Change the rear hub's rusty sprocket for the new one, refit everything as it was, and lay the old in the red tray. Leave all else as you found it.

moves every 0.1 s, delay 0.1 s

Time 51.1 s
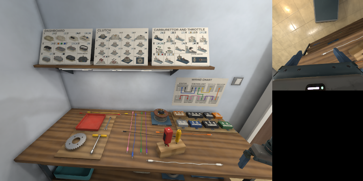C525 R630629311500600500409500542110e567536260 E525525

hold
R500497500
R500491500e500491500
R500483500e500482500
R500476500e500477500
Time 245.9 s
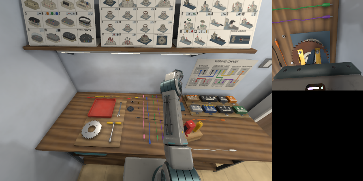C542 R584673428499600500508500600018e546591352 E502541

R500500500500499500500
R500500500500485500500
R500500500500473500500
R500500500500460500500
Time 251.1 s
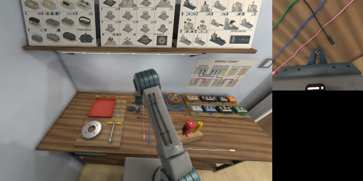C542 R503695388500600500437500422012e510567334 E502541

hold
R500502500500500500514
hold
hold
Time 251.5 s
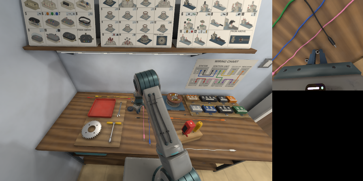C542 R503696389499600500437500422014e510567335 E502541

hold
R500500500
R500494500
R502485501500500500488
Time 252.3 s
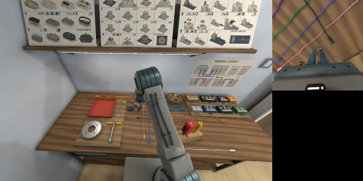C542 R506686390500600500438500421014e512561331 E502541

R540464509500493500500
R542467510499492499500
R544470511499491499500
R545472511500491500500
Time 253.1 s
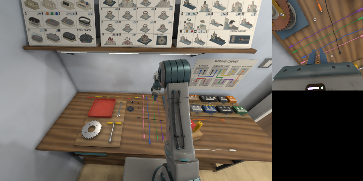C542 R542659399500600500460500408014e534551326 E502541

R551485510500489500500e523505505
R552489510500489500500
R552494510500490500500
R552501510500491500500
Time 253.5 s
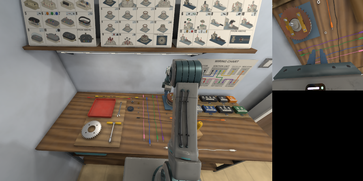C542 R561652403500600500474500403014e545553327 E502541

R549511509500491500500
R543520508500492500500
R532530506500493499500
R522536504500495499500
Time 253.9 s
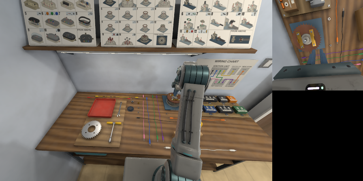C542 R584656408499600500489500401014e557561333 E502541

R511534502501497500500
R505528501501498500500
R502520500
R500514500
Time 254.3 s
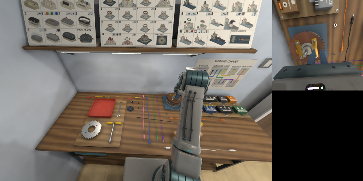C542 R590670409500600500495500400014e562568337 E502541

R499507500
hold
R500500500
hold
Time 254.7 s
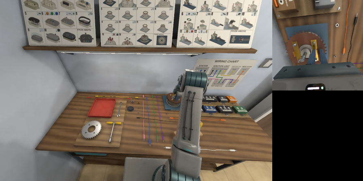C542 R590674409500600500495500400014e562570339 E502541

R500500500500500500486
hold
hold
hold
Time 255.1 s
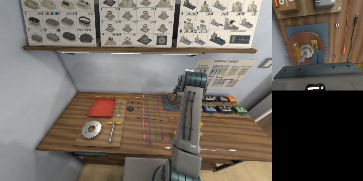C542 R590674409500600500495500400001e562570338 E502541

R500499499
R500492499
R500483499
R498471499e493487493
R495462499
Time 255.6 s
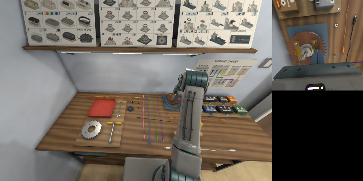C542 R590670409500600500495500400001e562568337 E502541

R485458497
R475459494
R463465491
R455474488
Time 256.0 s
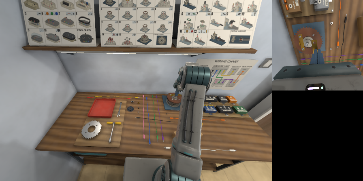C542 R584654408500600500495500400001e556559332 E502541

R450484486
R449491484
R448497482
R448502480
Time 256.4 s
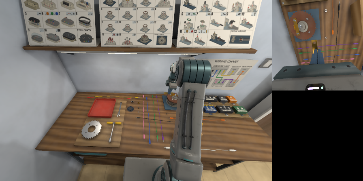C542 R564646401500600500495500400001e547550323 E502541

R449506479
R450509478e477490487
R452511477
R452513476
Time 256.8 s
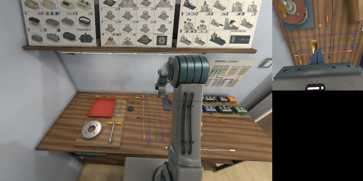C542 R542648392500600500495500400001e537544317 E502541

R454515475
R455517474
R456519474
R457522473
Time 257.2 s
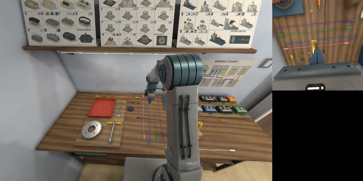C542 R525654383500600500495500400001e530542312 E502541

R459524472
R460525471
R462527471
R463529471
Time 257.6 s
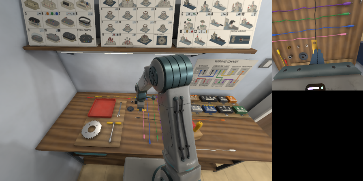C542 R505665369500600500495500400001e522542311 E502541

R466532472
R469535473
R473537477e472517509
R479537481e473520511
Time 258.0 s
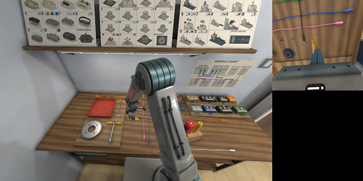C542 R490678357500600500495500400001e512546313 E502541

R487532488
R494525494
R498518498
R499512500
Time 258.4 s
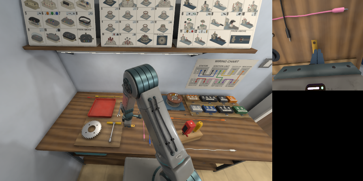C542 R484692351500600500495500400001e503554318 E502541

R500506500
hold
hold
R501502500500500500516
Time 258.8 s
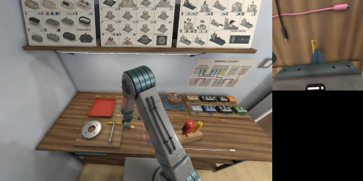C542 R484695351500600500495500400001e501556319 E502541

hold
hold
R500501500
R500497500
R500490501
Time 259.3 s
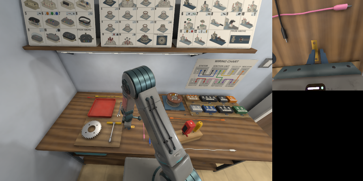C542 R484695351500600500495500400016e501556319 E502541

R503479504
R508469509
R515464516500500500497
R521463523
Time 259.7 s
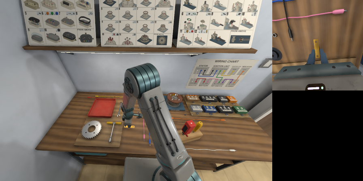C542 R485689352500600500495500400016e505551316 E502541

R526464529
R529467531
R531471532
R533474533
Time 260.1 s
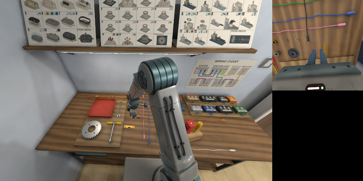C542 R494673362500600500495500400013e516545312 E502541

R534476533
R535477533
R537479533e514502508
R538481532e513504510
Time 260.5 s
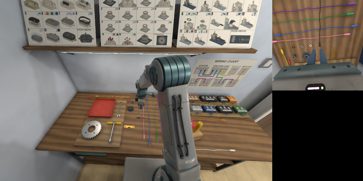C542 R508662376500600500495500400013e524544314 E502541

R539482532e515506511
R540484531500500500500e516508513
R541486531
R542487530
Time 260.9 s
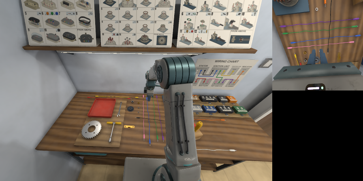C542 R524654391500600500495500400013e531546319 E502541

R544489529
R545490528
R545492528
R545495527
